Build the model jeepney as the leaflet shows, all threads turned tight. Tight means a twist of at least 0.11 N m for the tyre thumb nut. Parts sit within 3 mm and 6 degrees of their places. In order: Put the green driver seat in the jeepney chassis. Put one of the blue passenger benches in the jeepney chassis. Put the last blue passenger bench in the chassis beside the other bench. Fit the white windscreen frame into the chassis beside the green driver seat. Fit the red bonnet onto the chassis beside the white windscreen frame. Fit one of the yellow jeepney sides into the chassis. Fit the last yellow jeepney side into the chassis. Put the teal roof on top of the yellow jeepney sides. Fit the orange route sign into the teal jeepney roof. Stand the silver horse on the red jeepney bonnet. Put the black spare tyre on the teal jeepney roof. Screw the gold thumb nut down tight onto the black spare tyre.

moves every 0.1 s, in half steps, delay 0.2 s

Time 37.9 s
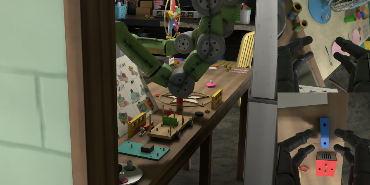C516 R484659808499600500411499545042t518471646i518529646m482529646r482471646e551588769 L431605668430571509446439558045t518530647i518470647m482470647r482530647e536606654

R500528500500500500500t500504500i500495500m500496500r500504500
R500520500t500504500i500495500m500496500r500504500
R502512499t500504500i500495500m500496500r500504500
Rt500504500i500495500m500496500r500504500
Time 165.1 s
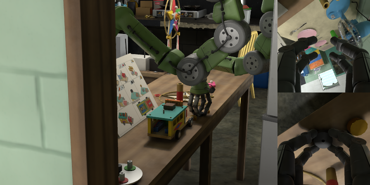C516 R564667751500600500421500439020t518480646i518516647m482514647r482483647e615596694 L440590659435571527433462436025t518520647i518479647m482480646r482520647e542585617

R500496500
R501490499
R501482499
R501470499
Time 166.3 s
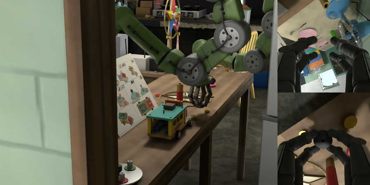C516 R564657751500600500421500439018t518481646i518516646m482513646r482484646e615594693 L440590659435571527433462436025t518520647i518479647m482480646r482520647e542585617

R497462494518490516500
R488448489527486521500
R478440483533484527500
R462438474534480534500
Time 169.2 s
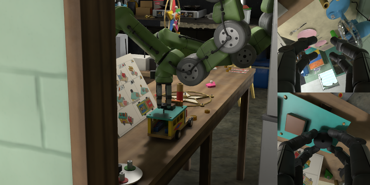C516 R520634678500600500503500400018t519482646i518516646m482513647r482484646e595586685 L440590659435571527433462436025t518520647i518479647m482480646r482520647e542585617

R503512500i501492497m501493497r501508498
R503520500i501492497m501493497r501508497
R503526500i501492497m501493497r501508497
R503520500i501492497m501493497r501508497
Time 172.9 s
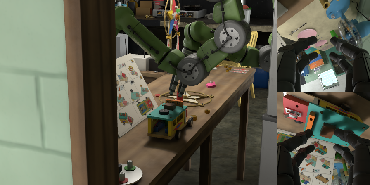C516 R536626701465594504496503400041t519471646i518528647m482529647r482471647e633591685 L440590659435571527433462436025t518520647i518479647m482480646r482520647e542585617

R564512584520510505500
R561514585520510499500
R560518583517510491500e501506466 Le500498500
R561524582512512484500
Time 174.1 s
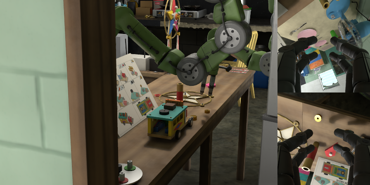C516 R574642753494598518482516403041t519471646i518528647m482529647r482471647e623594684 L440590659435571527433462436025t518520647i518479647m482480646r482520647e542585617

R515554522479506484500
R508546512482504487500
R503532503490502491500
hold
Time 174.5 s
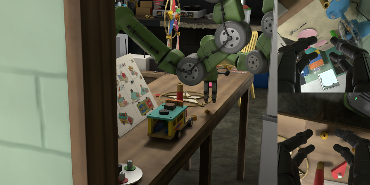C516 R578655760508600501480502402041t519471646i518528647m482529647r482471647e615595696 L440590660435571527433462436025t518520647i518479647m482480646r482520647e542585617

R501500499500500500500
hold
hold
hold
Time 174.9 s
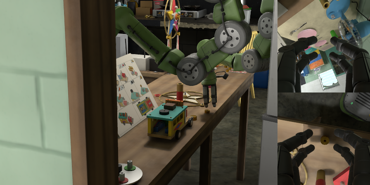C516 R578658760511599497479500402041t519471646i518528647m482529647r482471647e614595697 L440590659435571527433462436025t518520647i518479647m482480646r482520647e543585617

hold
R499500499
hold
hold
R501500499
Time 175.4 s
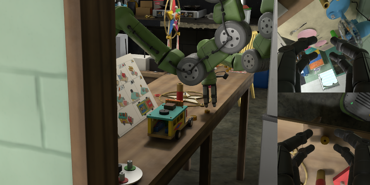C516 R578658760511599497479500402041t519471646i518528647m482529647r482471647e614595697 L440590659435571527433462436025t518520647i518479647m482480646r482520647e542585617

hold
R501502499t500502501i500497500m500497500r500503500
R503512497t500504501i500495500m500494500r500505500
R503524494500502500500t500504500r500505500
R504530496t500506500i500495500m500494500r500505500
R506528497t500506500i500495500m500494500r500505500
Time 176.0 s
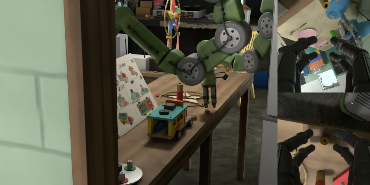C516 R578659760511599497479500402037t519473647i518526647m482527647r482474647e614595697 L440590659435571527433462436025t518520647i518479647m482480646r482520647e543585617

R504520498t500505500i500495500m500494500r500505500
R501512499t500506500i500495500m500494500r500505500
R501506499t500506500i500495500m500494500r500505500
Rt500505500i500495500m500499500r500501500
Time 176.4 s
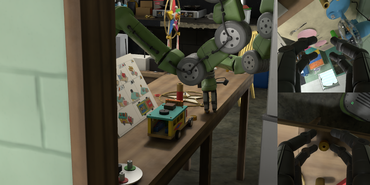C516 R579666759511599497478499402024t519480647i518520647m482519647r482480647e614596697 L440590659435571527433462436025t518520647i518479647m482480646r482520647e542585617

Rt500506500i500495500
Rt500506500i500495500m500500499
Rt500506500i500495500
Rt500506500i500495500
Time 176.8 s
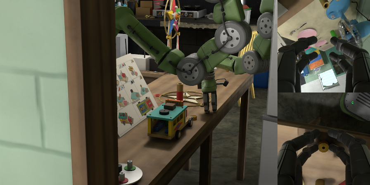C516 R579666759511599497478500402013t519486647i518515647m482518647r482480647e614596697 L440590659435571527433462436025t518520647i518479647m482480646r482520647e543585617

Rt500505500i500495500
Rt500504500i500495500
Ri500495500
Rt500504498i500495498m500495498r500506498
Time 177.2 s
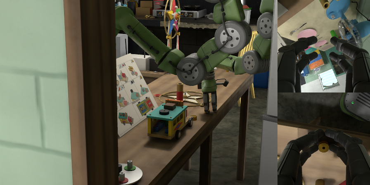C516 R579666759511599497478500402000t519494647i518509647m482518647r482481647e614596697 L440590659435571527433462436025t518520647i518479647m482480646r482520647e542585617

Rt500505497i500494496m500493497r500508497
Rt500504497i500496497m500494498r500506498
hold
Rt500503499m500495499
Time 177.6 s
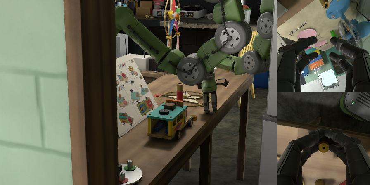C516 R579666759511599497478500402000t519496646i518508646m482517646r482482646e614596697 L440590659435571527433462436025t518520647i518479647m482480646r482520647e542585617

hold
R501498499
R500490500
R500482500
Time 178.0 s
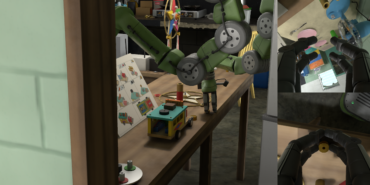C516 R579666759511599497478500402000t519496646i518508646m482518646r482482646e614596697 L440590659435571527433462436025t518520647i518479647m482480646r482520647e542585617

R499470499
R496460499t500502499
R497462500
R499472499
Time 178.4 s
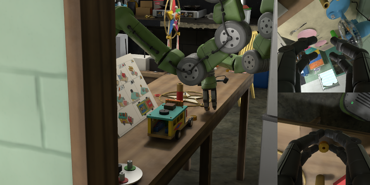C516 R578660759511599498479500402000t519496646i518508646m482518646r482482646e614595697 L440590659435571527433462436025t518520647i518479647m482480646r482520647e543585617

R500484500
Ri500496499
hold
hold
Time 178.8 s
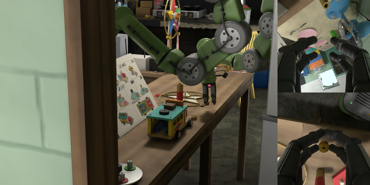C516 R578656759511599497479500402000t519495646i518508646m482518646r482482646e614594697 L440590659435571527433462436025t518520647i518479647m482480646r482520647e542585617

R500484497509490505500i500496498
R497466494516480512500
R490454491523474516500
R482448487529468518500
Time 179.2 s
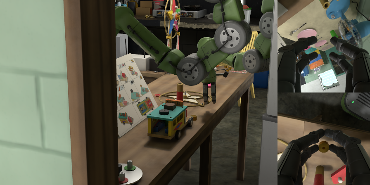C516 R577654759508600502484503401000t519495646i518508646m482518646r482482646e615594695 L440590660435571527433462436025t518520647i518479647m482480646r482520647e542585617

R471446482534462519500
R459448477536458519500
R450452471538456521500
R446458467537454522500
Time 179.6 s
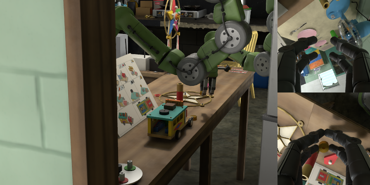C516 R572643757491596525507525404000t519495646i518508646m482518646r482482646e623595684 L440590659435571527433462436025t518520647i518479647m482480646r482520647e543585617

R443462459535454521500
R440466454532454518500i500497499
R438472449531452517500
R436474442528452514500
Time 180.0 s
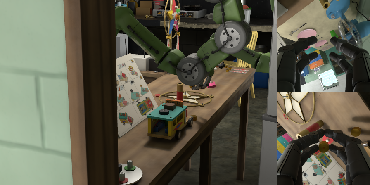C516 R556632748463582543535555425000t519495646i518508646m482518646r482482646e638593673 L440590659435571527433462436025t518520647i518479647m482480646r482520647e542585617

R434478435525452509500i500497498
R436480431521450503500
R437484427515450495500
R439486421514450488500
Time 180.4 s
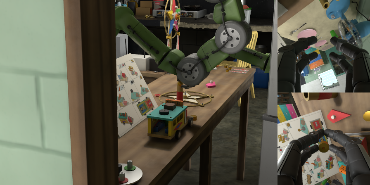C516 R543627737444572542552569450000t519495646i518508646m482518646r482482646e645592673 L440590659435571527433462436025t518520647i518479647m482480646r482520647e542585617

R443490419510450480500
R449494416508452473500
R453494415505452467500
R459498414505454462500i500496499
